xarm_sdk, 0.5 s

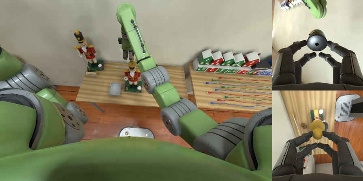R 572 90 423, 0 0 -100, -100 6 0, 20, tips 18 -17 146, 18 18 146, -18 6 143, -18 -7 143. L 433 235 877, 74 -61 -30, 58 79 -20, 51, tips 18 32 147, 18 -36 146, -18 -11 142, -18 11 142. Base. Camera 95 8 933, 43 3 -90, 8 -100 0
right.set_servo_cartesian([572.5, 89.8, 423.2, 179.9, -0.1, -93.6])
right.set_gripper_position(133)
right.move_thumb(18.4, -17.4, 146.5)
right.move_index(18.4, 18.3, 146.4)
right.move_middle(-18.4, 5.9, 142.9)
right.move_ring(-18.4, -6.6, 142.9)
left.set_servo_cartesian([432.6, 235.0, 877.4, -146.4, 69.0, 175.8])
left.set_gripper_position(347)
left.move_thumb(18.4, 31.7, 146.7)
left.move_index(18.4, -35.7, 146.4)
left.move_middle(-18.4, -10.6, 142.0)
left.move_ring(-18.4, 11.1, 142.4)
base.move(0.0, 0.0, 0.0)

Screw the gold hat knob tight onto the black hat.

right.set_servo_cartesian([560.6, 85.8, 422.2, 179.8, -0.2, -52.7])
right.set_gripper_position(33)
right.move_thumb(18.4, -7.4, 142.5)
right.move_index(19.4, 3.2, 141.3)
right.move_middle(-18.4, 1.7, 141.0)
right.move_ring(-18.4, -2.7, 140.9)
left.set_servo_cartesian([432.5, 234.6, 877.6, -146.3, 69.0, 175.9])
left.set_gripper_position(249)
left.move_thumb(18.3, 17.8, 143.5)
left.move_index(20.4, -15.7, 142.4)
left.move_middle(-18.4, -10.1, 141.9)
left.move_ring(-18.4, 11.0, 142.4)
base.move(-0.1, 0.0, 0.0)
